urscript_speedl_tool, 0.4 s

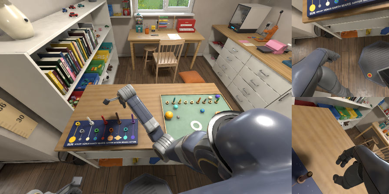R -149 572 449, 1 100 1, -44 0 90, 27, tips 15 26 124, 24 67 126, 6 68 125, -10 40 66, -21 39 59. L -260 594 -35, 32 85 -43, 50 -53 -68, 96, tips 15 12 123, 21 -106 124, 4 -106 125, -13 -107 122, -28 -104 102. Base. Head -26 48. Camera 729, 0 74 67, 100 0 0

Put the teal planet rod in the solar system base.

speedl(in_tool([-0.227, -0.030, 0.013, 0.00, 0.01, 0.37]), a=5) # right
rq_move(184) # right
set_thumb([0.000, 0.000, 0.000]) # right
set_index([0.000, 0.000, 0.000]) # right
set_middle([0.000, 0.000, 0.000]) # right
set_ring([0.000, 0.000, 0.000]) # right
set_little([0.000, 0.000, 0.000]) # right
speedl(in_tool([0.000, 0.000, 0.000, 0.00, 0.00, 0.00]), a=5) # left
rq_move(0) # left
set_thumb([0.000, 0.000, 0.000]) # left
set_index([0.000, 0.000, 0.000]) # left
set_middle([0.000, 0.000, 0.000]) # left
set_ring([0.000, 0.000, 0.000]) # left
set_little([0.000, 0.000, 0.000]) # left
set_base([0.000, 0.000, 0.000])
set_head([0.00, 0.00])
